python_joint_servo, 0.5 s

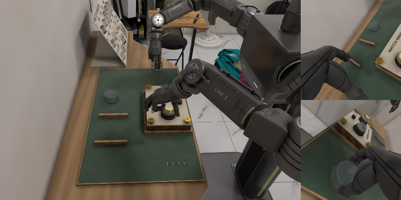R joints 100 75 -116 100 127 -60 -77, 441 -313 890, 1 0 -100, 6 100 0, 54, tips 13 5 105, 20 72 106, 5 71 105, -9 35 49, -18 34 44. L joints 113 58 -107 129 71 -62 57, 466 148 1011, -1 0 -100, -93 36 1, 81, tips 13 11 103, 20 -89 104, 6 -90 106, -8 -34 55, -18 -33 50. Torso joints 683. Base. Camera 552 685 1539, -6 -74 -67, -100 6 3
right.servo_j([1.747, 1.303, -2.018, 1.741, 2.223, -1.047, -1.347])
right.gripper.move(0.054)
right.move_thumb(0.013, 0.005, 0.105)
right.move_index(0.020, 0.072, 0.106)
right.move_middle(0.005, 0.071, 0.105)
right.move_ring(-0.009, 0.035, 0.049)
right.move_little(-0.018, 0.034, 0.044)
left.servo_j([1.980, 1.008, -1.869, 2.246, 1.244, -1.074, 0.994])
left.gripper.move(0.081)
left.move_thumb(0.013, 0.011, 0.103)
left.move_index(0.020, -0.089, 0.104)
left.move_middle(0.006, -0.090, 0.106)
left.move_ring(-0.008, -0.034, 0.055)
left.move_little(-0.018, -0.033, 0.050)
torso.move(0.683)
base.move(0.000, 0.000, 0.000)

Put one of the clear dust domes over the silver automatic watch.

right.servo_j([1.964, 1.296, -2.019, 2.062, 1.980, -0.895, -0.603])
right.gripper.move(0.039)
right.move_thumb(0.012, 0.013, 0.105)
right.move_index(0.020, 0.069, 0.106)
right.move_middle(0.005, 0.068, 0.105)
left.servo_j([1.979, 1.007, -1.869, 2.245, 1.243, -1.073, 0.994])
left.move_thumb(0.013, 0.011, 0.104)
left.move_index(0.020, -0.090, 0.104)
left.move_middle(0.005, -0.090, 0.106)
